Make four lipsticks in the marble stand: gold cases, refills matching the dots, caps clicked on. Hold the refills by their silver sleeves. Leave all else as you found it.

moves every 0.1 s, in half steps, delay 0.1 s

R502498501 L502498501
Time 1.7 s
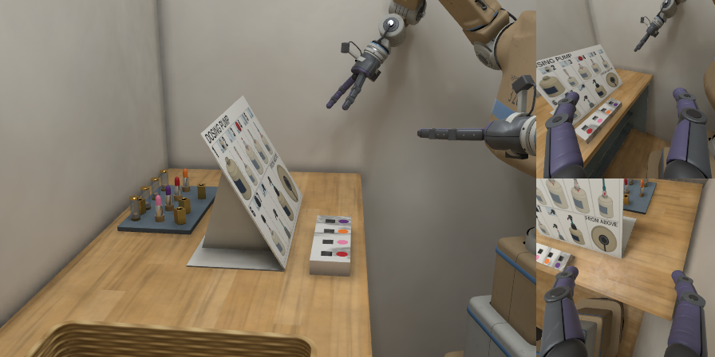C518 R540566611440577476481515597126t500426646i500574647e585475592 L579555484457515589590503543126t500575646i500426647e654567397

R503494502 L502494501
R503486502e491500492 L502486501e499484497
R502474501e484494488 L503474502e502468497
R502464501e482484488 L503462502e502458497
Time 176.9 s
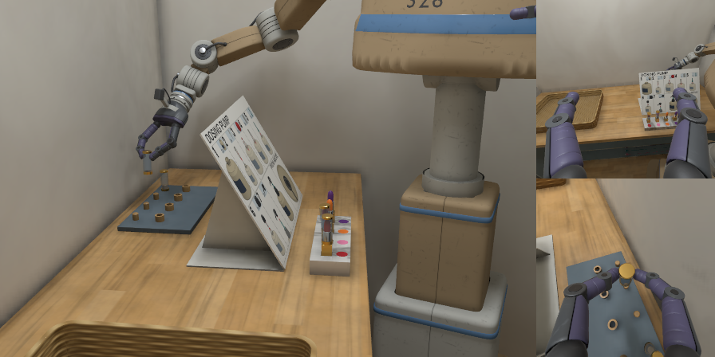C518 R425586568463562431412500547015t500485645i500516646e501519620 L591507455402515515515503599126t500575646i500426647e709514466

R521424422485476506500
R528422429485478506500
R535420433486480504500
R544420438486480504500
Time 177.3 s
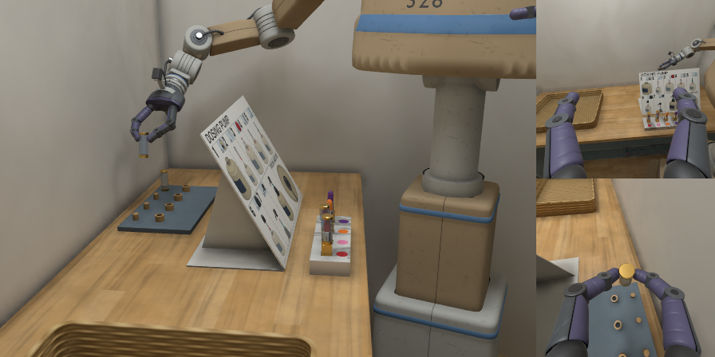C518 R429570551473554420405500532015t500485645i500516646e499517620 L591507455402515515515503599126t500575646i500426647e709514466

R548422442487480502500
R555422446487478502500
R562426450490478501500
R570432452493478501500
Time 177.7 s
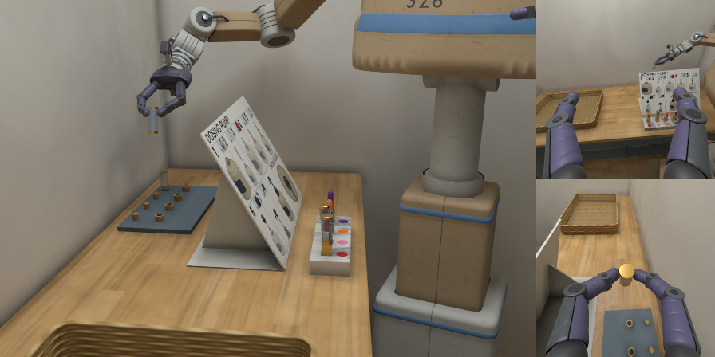C518 R439554538484547413402500518015t500485645i500516646e500517621 L591507455402515515515503599126t500575646i500426647e709514466

R576440453493478501500
R586446452493476501500e505518491
R592454455494476499500
R594470459496476500500
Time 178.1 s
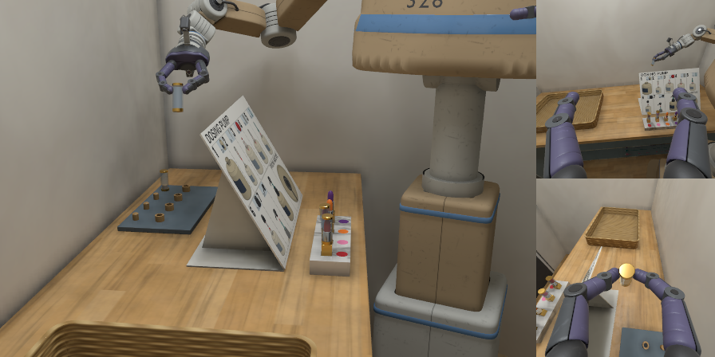C518 R455541527498543410400500502015t500485645i500516646e502518621 L591507455402515515515503599126t500575646i500426647e709514466

R599486459498474499500
R598508461498474499500
R596526464497474498500
R592542471497476498500
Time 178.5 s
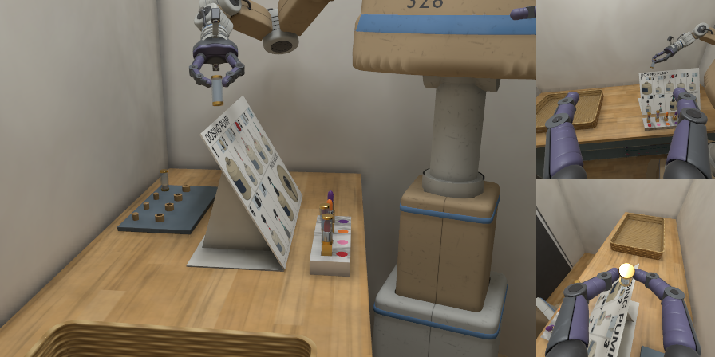C518 R476539518514542410401500485015t500485645i500516646e503521619 L591507455402515515515503599126t500575646i500426647e709514466

R586554477500478500500
R582566484502482501500
R581570490505484503500
R578572500510486503500
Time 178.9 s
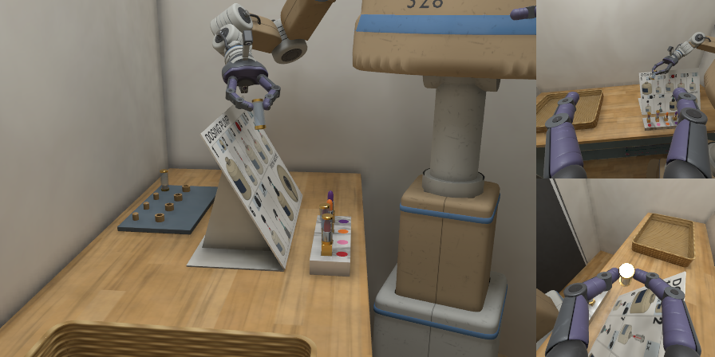C518 R495550513528541413405500470015t500485645i500516646e507527617 L591507455402515515515503599126t500575646i500426647e709514466

R576572508513488505500
R577574518518492505500
R575572526521496507500
R571568533524498511500
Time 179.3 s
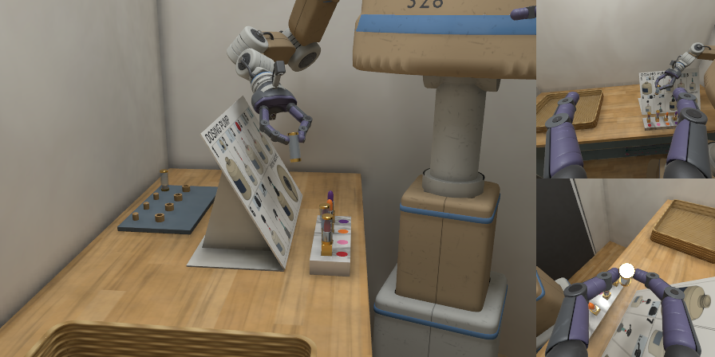C518 R511566514533549419408500462015t500485645i500516646e515531616 L591507455402515515515503599126t500575646i500426647e709514466

R566562534525498512500
R551554531523500508500
R536544525518500505500
R522532517511500504500
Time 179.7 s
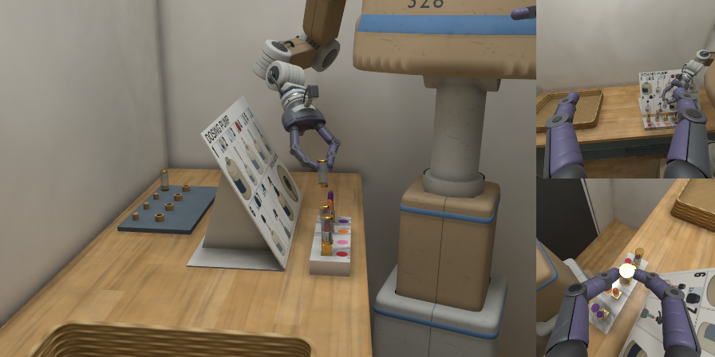C518 R524580520530564429408500461015t500485645i500516646e527531617 L592507455402515515515503599126t500575646i500426647e709514466

R511522509
R503510504502500501500
hold
R499498502
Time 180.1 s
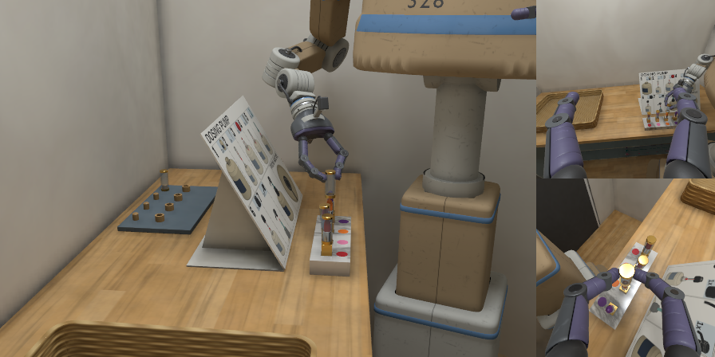C518 R528586522529568432408500461015t500485645i500516646e532532617 L592507455402515515515503599126t500575646i500426647e709514466

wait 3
R498498503
R496498503
hold
hold
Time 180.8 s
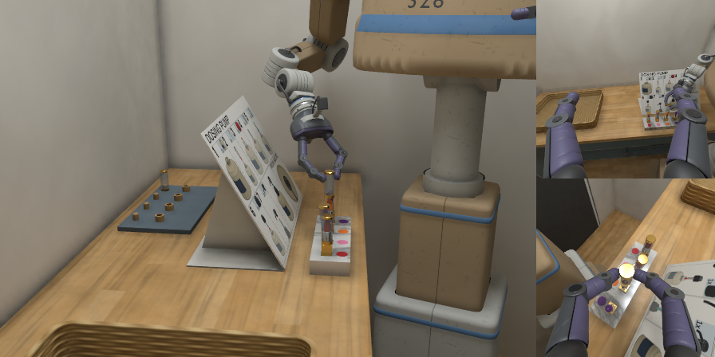C518 R527586522529568433408500461015t500485645i500516646e531531617 L592507455402515515515503599126t500575646i500426647e709514466

hold
R501502503
R500506504
R500512504
R501518503
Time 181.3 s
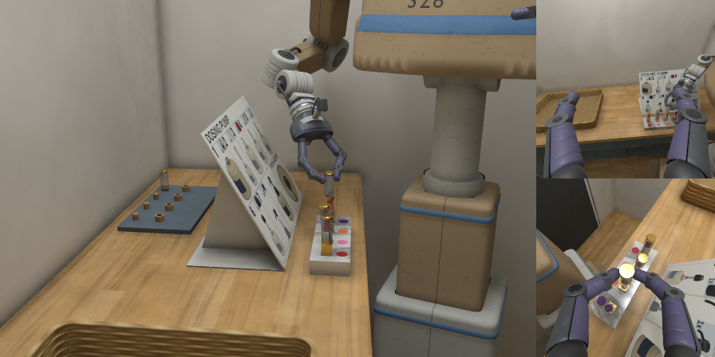C518 R527587523529568433408500461015t500485645i500516646e532532617 L592507455402515515515503599126t500575646i500426647e709514466

R502524501
R499526502e516512488
R499526502e514510487
R499526502
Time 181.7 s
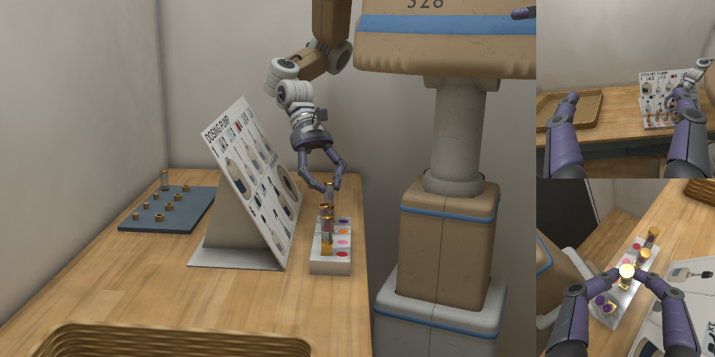C518 R527592523529568432408500461015t500485645i500516646e534533615 L592507455402515515515503599126t500575646i500426647e709514466

R501526503
R499524502
R499518502
R499512502
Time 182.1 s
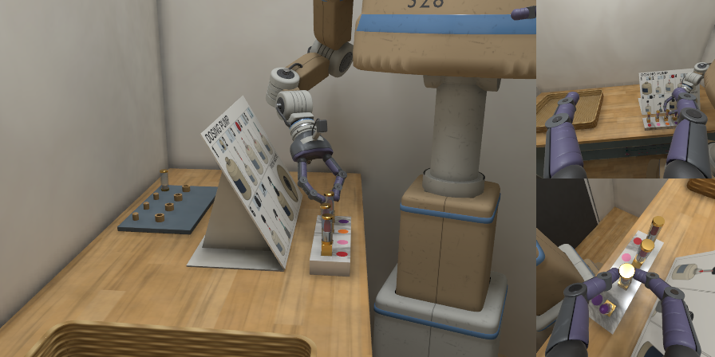C518 R527598523529568432408500461015t500485645i500516646e535535613 L592507455402515515515503599126t500575646i500426647e709514466

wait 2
Rt500511496i500483493
R499498502t500504499i500494498
Rt500499500i500501500
R499498502t500497500i500503500
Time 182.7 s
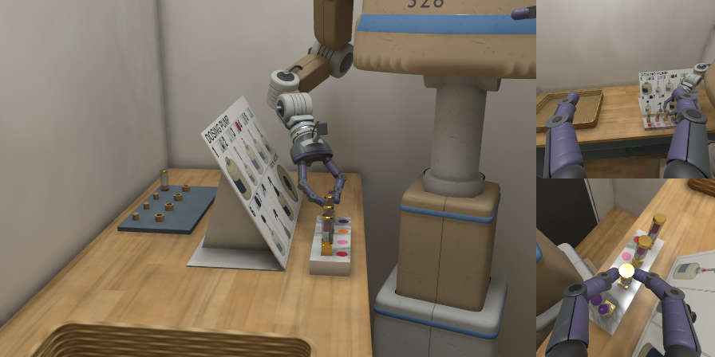C518 R527599523529568432408500461016t500484646i500517646e536535613 L592507455402515515515503599126t500575646i500426647e709514466

R499490502t500496500i500504500
R499482502
R500476500t500497500i500501500
R500472500i500501500
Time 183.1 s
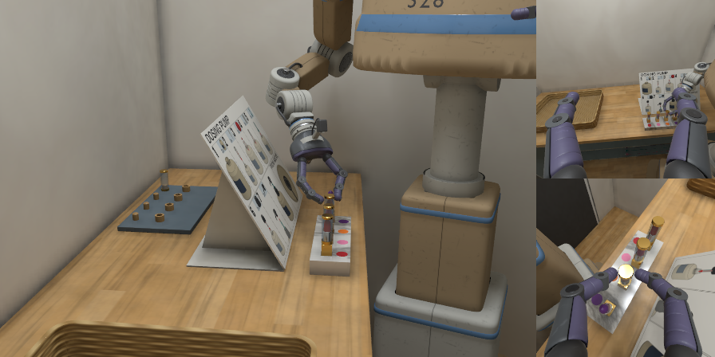C518 R527597523529568433408500461024t500480646i500521646e535535613 L592507455402515515515503599126t500575646i500426647e709514466

R499476502t500498500
R499482502
hold
R499494502
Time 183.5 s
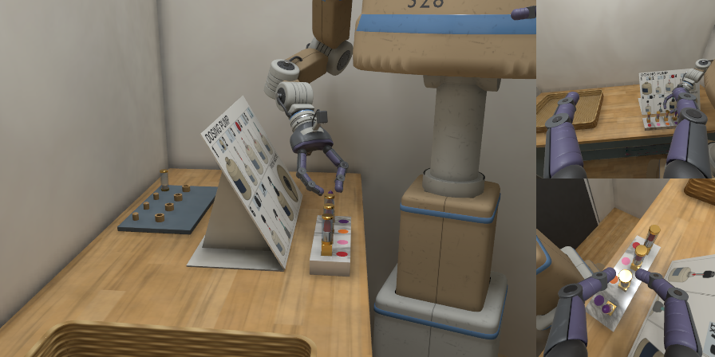C518 R527592522529568433408500461026t500478646i500521646e534534614 L592507455402515515515503599126t500575646i500426647e709514466

hold
R499498502
Rt500505500i500496500
R501498503
R503496504t500505500
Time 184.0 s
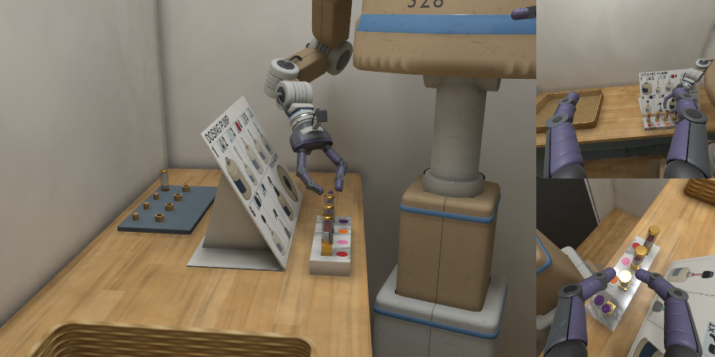C518 R527592522529568433408500461025t500479646i500521646e534533615 L592507455402515515515503599126t500575646i500426647e709514466

Rt500505500i500496500
Rt500505500i500496500
Rt500505500i500496500
R499500502t500504500i500496500
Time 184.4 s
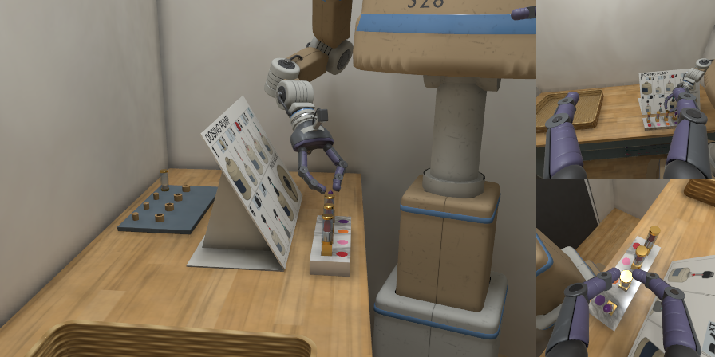C518 R528592523529568433408500461013t500486646i500516646e534533615 L592507455402515515515503599126t500575646i500426647e709514466

Ri500496500
R499500502i500496500
R499506502t500505498i500493497
R499512502t500501500i500498500
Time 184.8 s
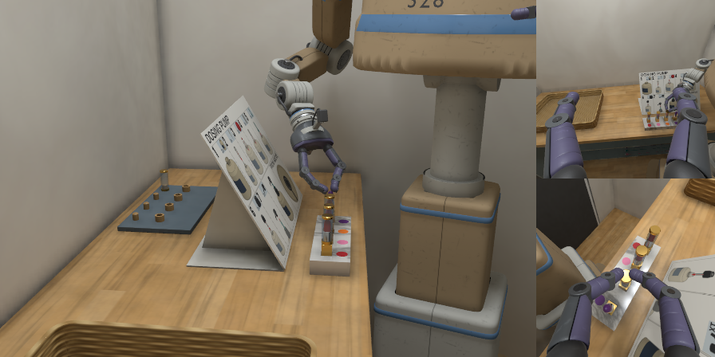C518 R527592523529568433408500461005t500490646i500512646e534533615 L592507455402515515515503599126t500575646i500426647e709514466

R500514500t500507497i500491496
R501516503t500512495i500484493
R500520504t500515492i500481490
R499524506t500516492i500481491
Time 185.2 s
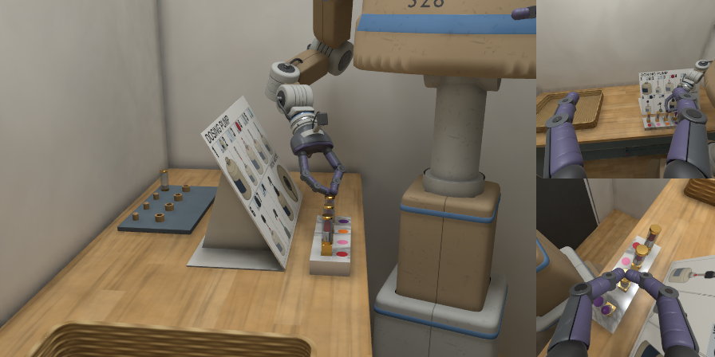C518 R528594522529567432408499461000t500491646i500506643e535534614 L592507455402515515515503599126t500575646i500426647e709514466

R495522504i500486494
R495522504i500485493
Rt500516492i500483492
Rt500517491
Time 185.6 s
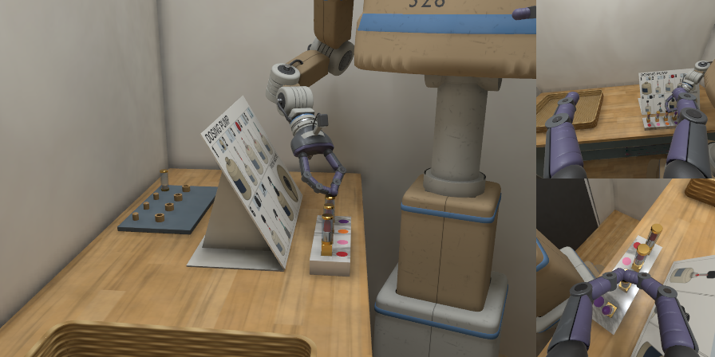C518 R528594522529567431408500461000t500492645i500503642e535534614 L592507455402515515515503599126t500575646i500426647e708514466

R496520503
R496516503t500509495i500491497
R496510503t500495499i500507502
R498500503t500485501i500519505
R498490503t500484502i500523506
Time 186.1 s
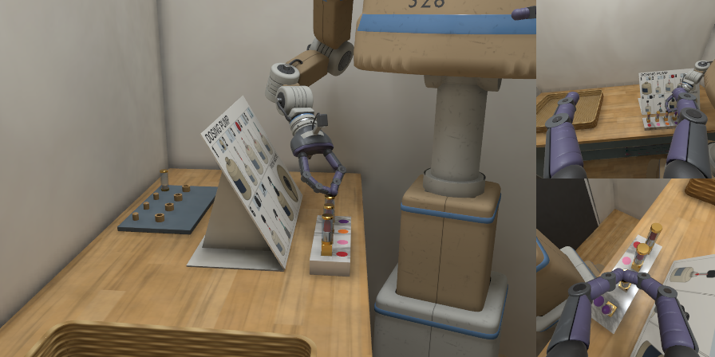C518 R528594523529567432408500461000t500490644i500503641e534534614 L592507455402515515515503599126t500575646i500426647e708514466

R497478501t500485502i500524506
R494466499t500495501i500520504
R482446492495498497500t500499500i500505500
R469428482487496495500i500498500
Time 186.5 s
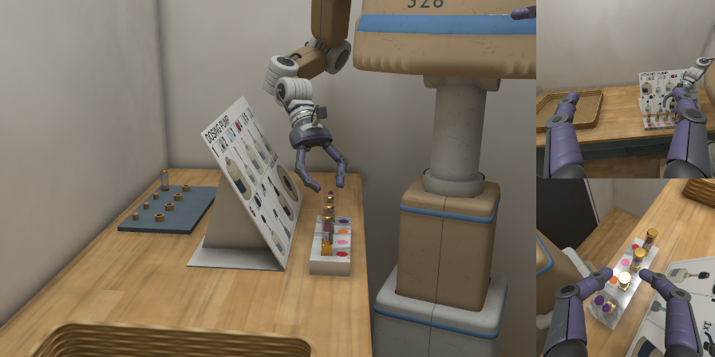C518 R527589522529568432408500461037t500475646i500528648e533533615 L592507455402515515515503599126t500575646i500426647e709514466

R448420473482496492500i500495499
R436420471480496491500
R424418471482500492500i500498500e423494489
R423420478485504494500
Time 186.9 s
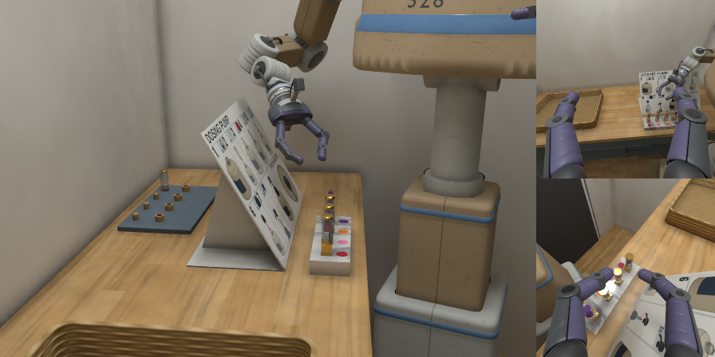C518 R516573517534558426409500459033t500475646i500525647e518531616 L591507455402515515515503599126t500575646i500426647e709514466

R418420486489508496500i500499500
R416424494493512496500
R413428504495516497500
R410434514497520501500
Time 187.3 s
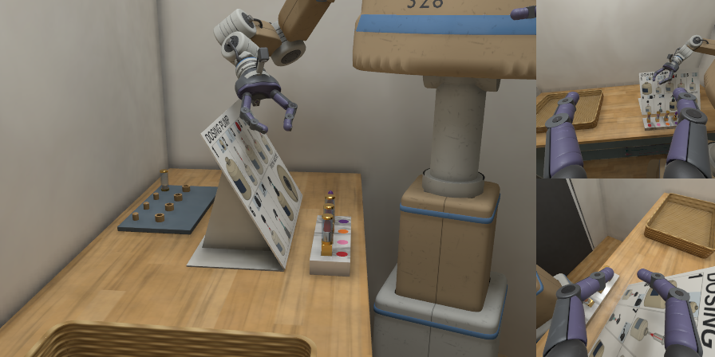C518 R498557514530552420406501465032t500475646i500524647e505527615 L591507455402515515515503599126t500575646i500426647e709514466

R407446526499522502500
R404456536502524501500
R404470545502528501500
R404484552502528501500
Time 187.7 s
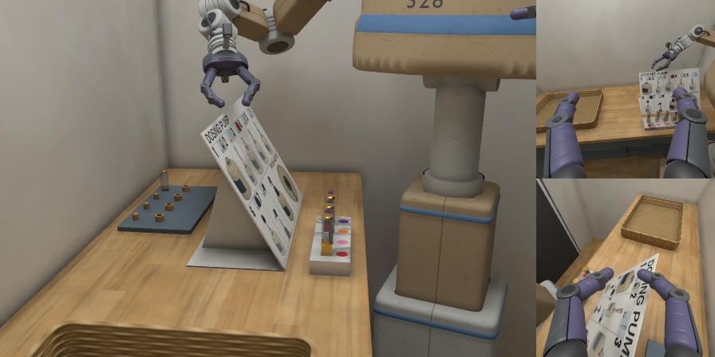C518 R477546519517553417402500480032t500475646i500524647e499520618 L591507455402515515515503599126t500575646i500426647e709514466

R409500557502528501500
R410510559502528501500
R414524560502528501500
R417536562502530501500
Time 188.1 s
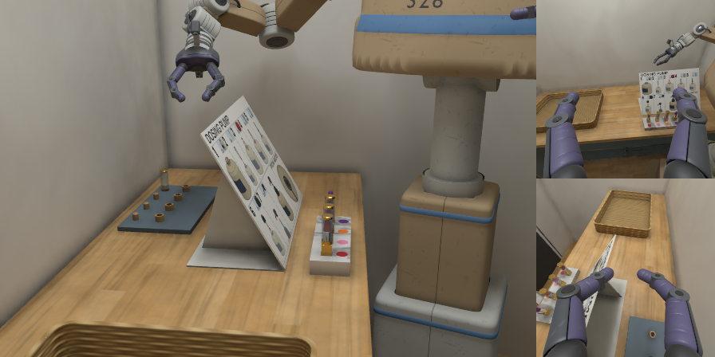C518 R457547531500553415400500500032t500475646i500524647e500517620 L591507455402515515515503599126t500575646i500426647e709514466

R423548560502530501500
R426558559502528501500
R433566559503528502500
R442572559504528500500
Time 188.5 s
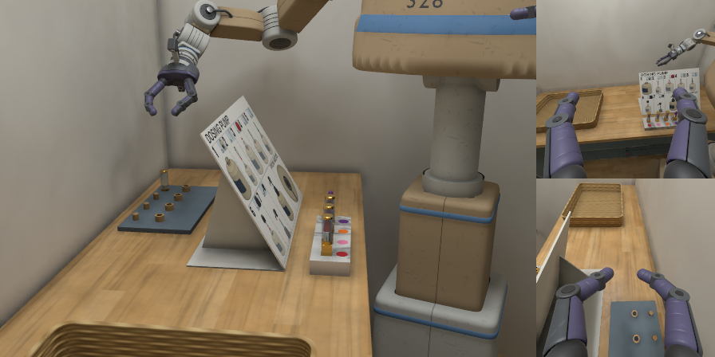C518 R440557543484554417402501520032t500475646i500524647e502518621 L591507455402515515515503599126t500575646i500426647e709514466

R451574562504528500500
R458576566504528500500
R468576574505528498500
R474572579506528497500
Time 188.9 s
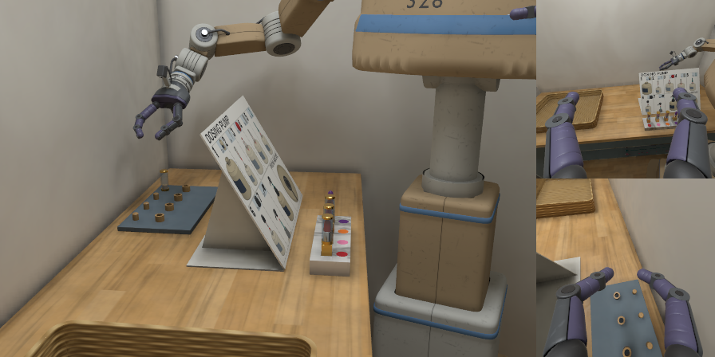C518 R429574557468556423408500539032t500475646i500524647e504522619 L591507455402515515515503599126t500575646i500426647e709514466

R482564586508528498500
R490558591508528498500
R499552596509526496500
R503546598510526494500
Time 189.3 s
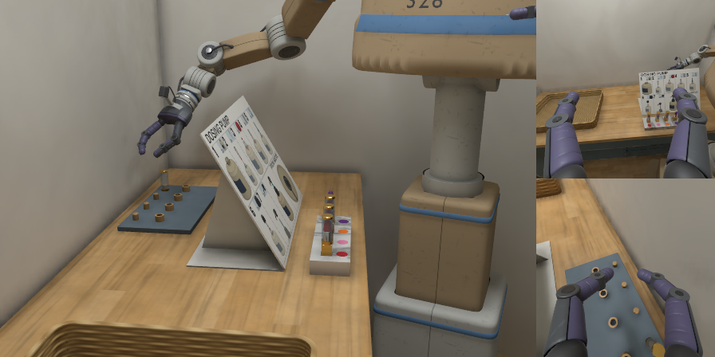C518 R425587576455560434417500556032t500475646i500524647e507524619 L591507455402515515515503599126t500575646i500426647e709514466

R505542597510524494500
R507540591508522493500
R506536575507518495500
R506532558506514494500
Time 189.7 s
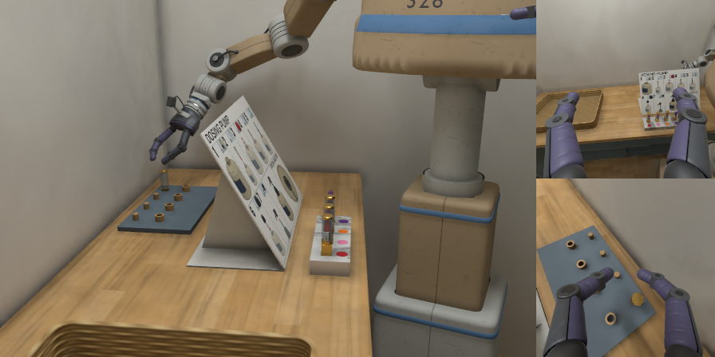C518 R426597596448566445428500569032t500475646i500524647e508523620 L591507455402515515515503599126t500575646i500426647e709514466

R504524534504508497500
R502516517503504499500
R501508507
hold
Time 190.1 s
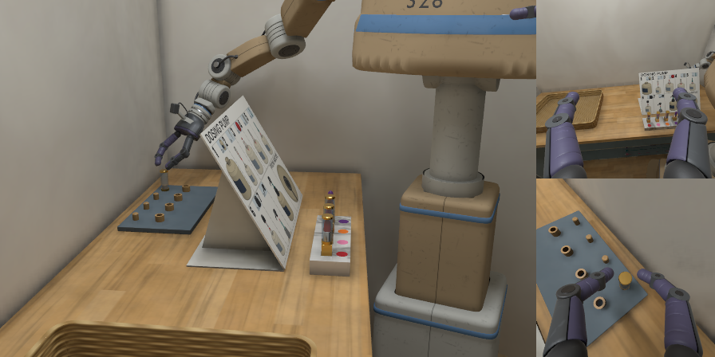C518 R426602602447568449431500573032t500475646i500524647e506523619 L591507455402515515515503599126t500575646i500426647e709514466

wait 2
R503498499
hold
R504498497
hold
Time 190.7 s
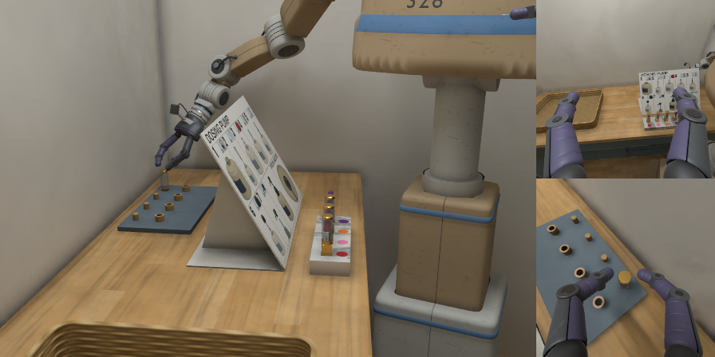C518 R426603603447568450431500573032t500475646i500524647e506523619 L591507455402515515515503599126t500575646i500426647e709514466

R504496497
hold
hold
R502506501
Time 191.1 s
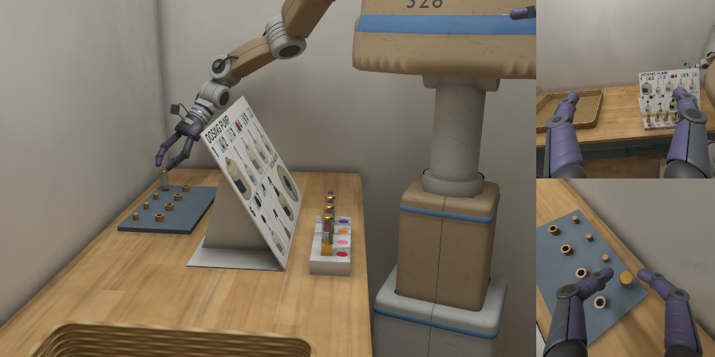C518 R427602602447568450431500573032t500475646i500524647e507523619 L591507455402515515515503599126t500575646i500426647e709514466

R503514504
R501520503
R502522501
R502518501
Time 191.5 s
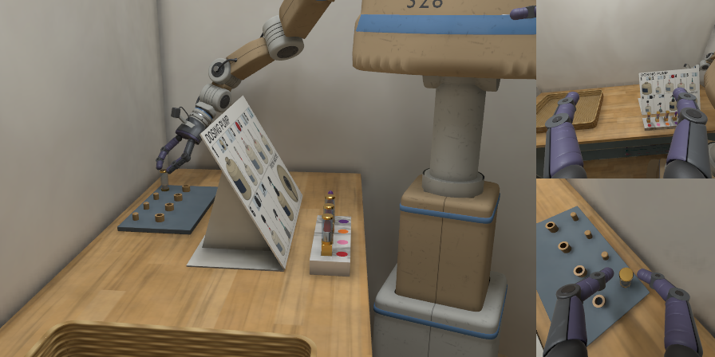C518 R427605602447568449431500573032t500475646i500524647e504524617 L591507455402515515515503599126t500575646i500426647e709514466

R502510501
R502504501
hold
hold
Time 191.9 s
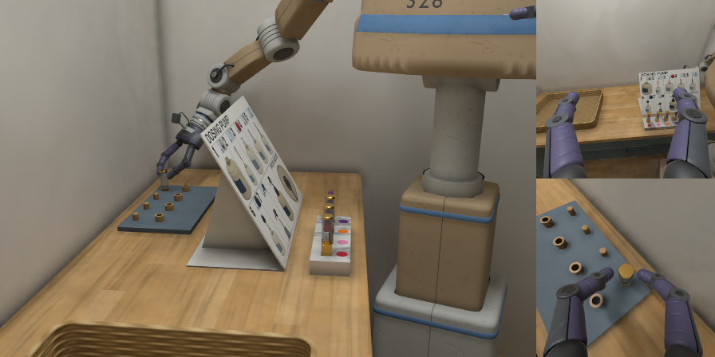C518 R427608603447568450431500573032t500475646i500524647e502525615 L591507455402515515515503599126t500575646i500426647e709514466

hold
R503500499t500505500i500494500
R503502499
Rt500505500
Rt500505500i500494500
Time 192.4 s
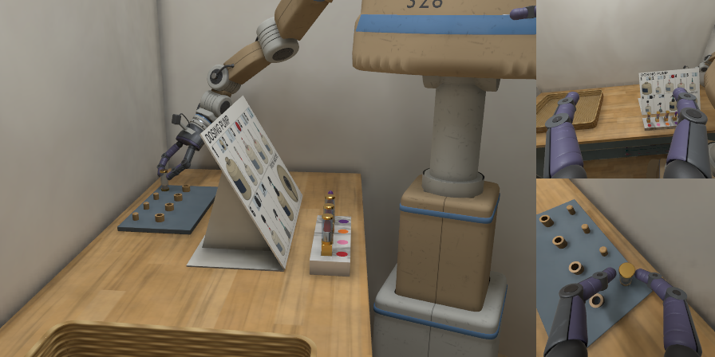C518 R427609602447568450431500573023t500480646i500519647e501525615 L591507455402515515515503599126t500575646i500426647e709514466

Rt500505500i500494500
Rt500505500i500494500
Rt500503499i500494498
R502496501t500509496i500486494
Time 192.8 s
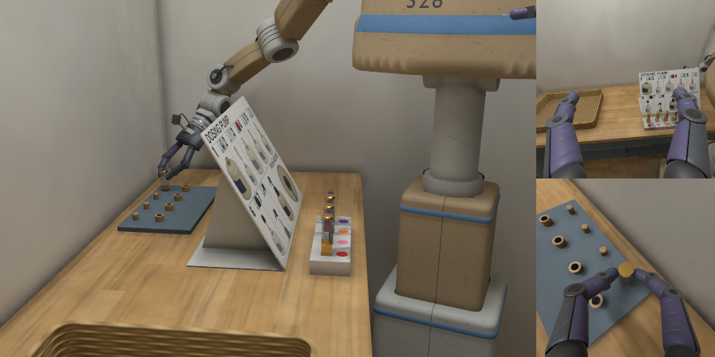C518 R427609602447568450431500573017t500483647i500517648e501525615 L591507455402515515515503599126t500575646i500426647e709514466

R503488499t500514493i500478489
R501476498t500516493i500478489
R502466497t500516493i500477489
R500458491i500478490
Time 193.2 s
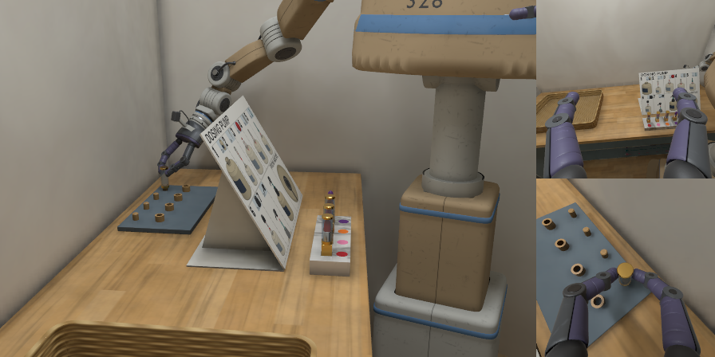C518 R427606602447568450431500573015t500483646i500515646e503525616 L591507455402515515515503599126t500575646i500426647e709514466

R497450469495494504500
R493442443492488507500
R491442422491484509500
R493444409490482510500
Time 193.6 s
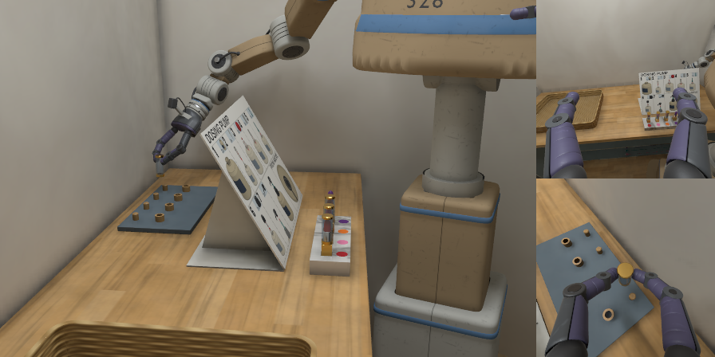C518 R426596594448565445427500569015t500484646i500515646e509524619 L591507455402515515515503599126t500575646i500426647e709514466

R496444404488482509500
R502442402486480508500
R509438406488478509500
R517432413489478508500
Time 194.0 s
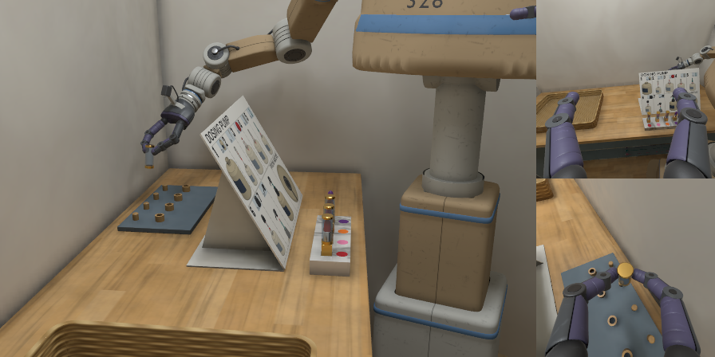C518 R425584573452557433419500558015t500484646i500515646e511526618 L591507455402515515515503599126t500575646i500426647e709514466

R524428420490478506500e500494504
R534426423488476505500
R544424430490476506500
R550422436491474504500
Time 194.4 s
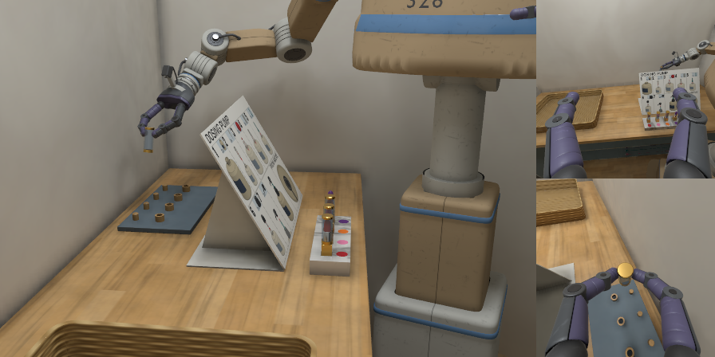C518 R431569555462550422410500544015t500484646i500515646e511526619 L591507455402515515515503599126t500575646i500426647e709514466

R557422440492474502500
R559424444493474501500
R564426442495472502500
R564430442495472502500
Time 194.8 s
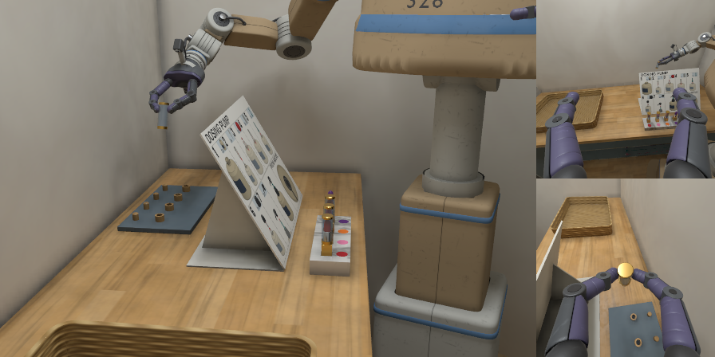C518 R443553542476546414404500527015t500484646i500515646e511524620 L591507455402515515515503599126t500575646i500426647e709514466

R570436441496472500500
R574444438496470500500
R579456437496468500500
R582468436496468500500
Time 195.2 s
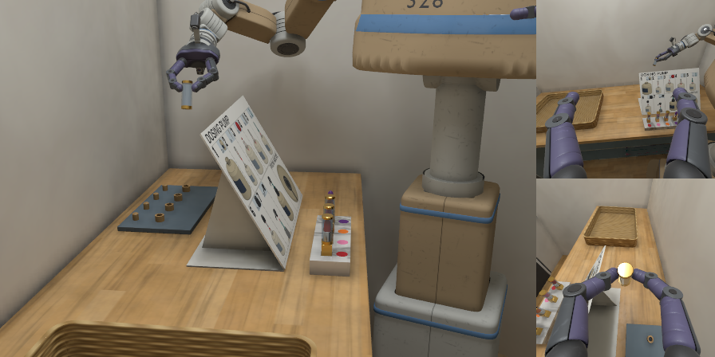C518 R459541529494544410400500507015t500484646i500515646e508522620 L591507455402515515515503599126t500575646i500426647e709514466

R588488437496470500500
R589508440496472500500
R592528446496474500500
R589544456497476498500
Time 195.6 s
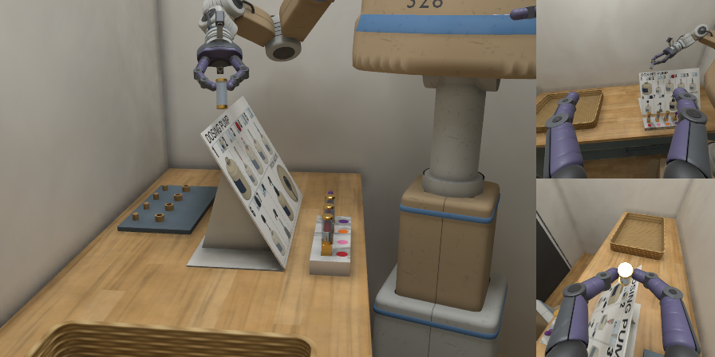C518 R478540516513542410401500486015t500484646i500515646e504525617 L591507455402515515515503599126t500575646i500426647e709514466

R586558470498478499500
R583566482502480501500
R582570500506482501500
R582574514510484503500
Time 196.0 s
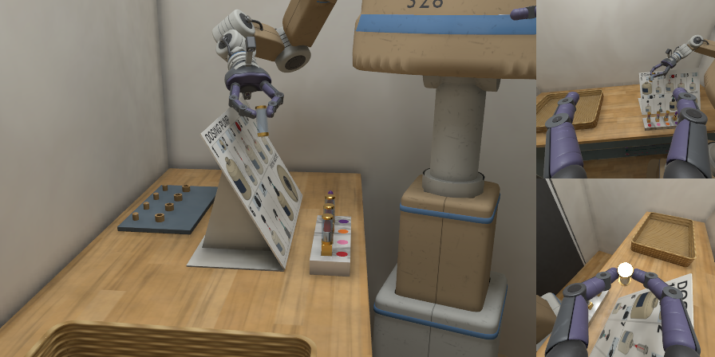C518 R496553509526541413404500471015t500484646i500515646e508531613 L591507455402515515515503599126t500575646i500426647e709514466

R579572531513486505500
R576566545517486507500
R572562556519486506500
R567558565521488507500
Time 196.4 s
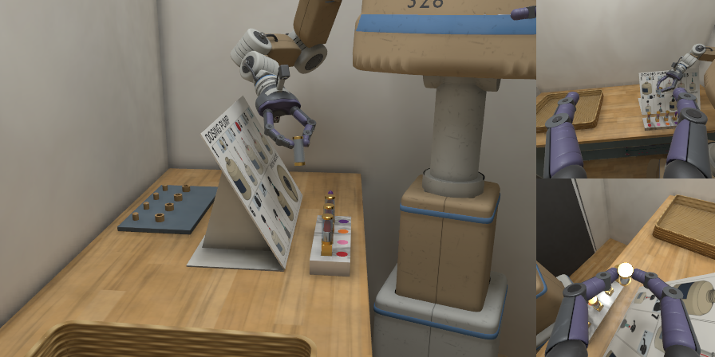C518 R513568516533551421408500461015t500484646i500515646e518532615 L591507455402515515515503599126t500575646i500426647e709514466

R562556569520488509500
R554550567519490511500
R544544557516492509500
R533536544513494505500
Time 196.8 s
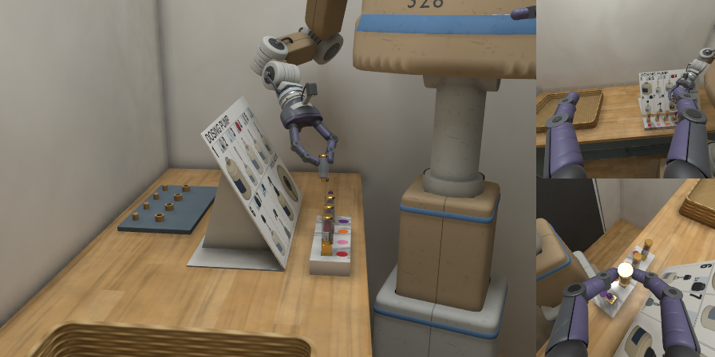C518 R525580530535563431411500454015t500484646i500515646e528527621 L592507455402515515515503599126t500575646i500426647e709514466

R520528530510496503500
R509520517505498503500
hold
hold
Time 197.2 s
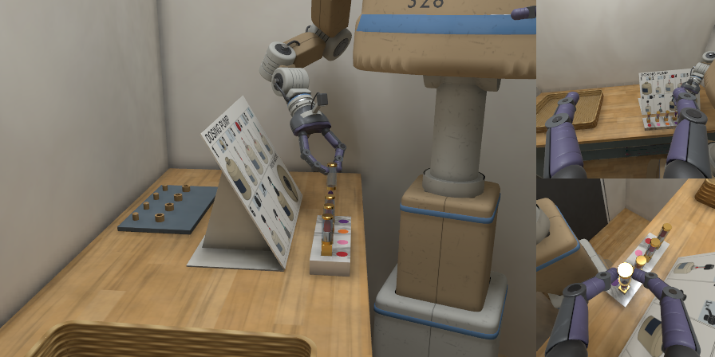C518 R529586536535568435412500452015t500484646i500515646e534525622 L592507455402515515515503599126t500575646i500426647e709514466

R499498502
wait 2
R499502502
R496506503
R496512503
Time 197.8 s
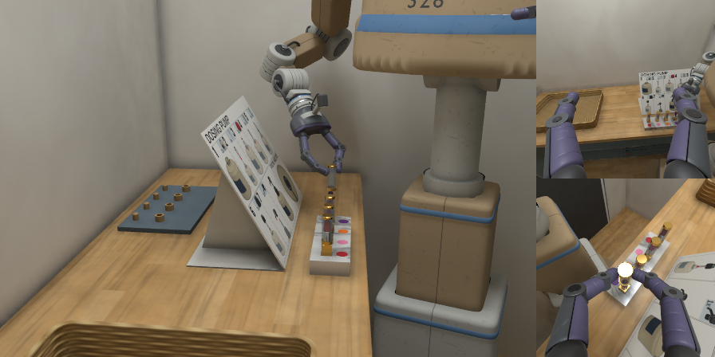C518 R529587536535568436412500452015t500484646i500515646e534525622 L592507455402515515515503599126t500575646i500426647e709514466

R499518502
R500522500
R500524500
R499526502
